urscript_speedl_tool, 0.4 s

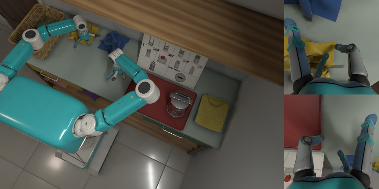R -136 1201 577, 1 100 1, -44 0 90, 52, tips 0 -33 123, 92 0 112, 0 33 123, -96 0 109. L -394 1299 875, -1 100 0, 51 0 -86, 26, tips 0 20 123, 95 0 110, 0 -20 123, -96 0 109. Base. Camera 1330, 0 94 34, 100 0 0

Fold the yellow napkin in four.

speedl(in_tool([0.000, 0.000, 0.000, 0.00, 0.00, 0.00]), a=5) # right
rq_move(151) # right
set_thumb([0.000, 0.000, 0.000]) # right
set_index([0.000, 0.000, 0.000]) # right
set_middle([0.000, 0.000, 0.000]) # right
set_ring([0.000, 0.000, 0.000]) # right
speedl(in_tool([0.003, -0.015, 0.031, 0.00, 0.00, 0.00]), a=5) # left
rq_move(202) # left
set_thumb([0.000, 0.000, 0.000]) # left
set_index([0.000, 0.000, 0.000]) # left
set_middle([0.000, 0.000, 0.000]) # left
set_ring([0.000, 0.000, 0.000]) # left
set_base([0.000, 0.000, 0.000])
